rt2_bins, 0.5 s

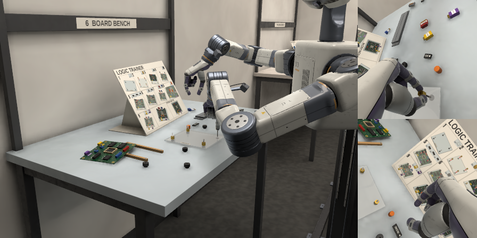R 470 -310 163, 0 0 -100, 100 0 0, 13, tips 15 27 124, 15 68 125, 6 43 74, -10 40 66, -22 39 60. L 386 -169 53, 0 0 -100, 4 100 0, 1, tips 17 -34 124, 17 -56 126, 6 -45 63, -10 -43 56, -22 -42 51. Base. Camera 573 1092 433, -3 -96 -27, -100 3 0

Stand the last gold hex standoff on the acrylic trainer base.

0 128 128 128 128 128 128 220 128 128 128 128 128 128 128 128 128 128 128 128 128 128 128 128 128 121 128 128 128 255 128 128 128 128 128 128 128 128 128 128 128 128 128 128 128 128 128 128
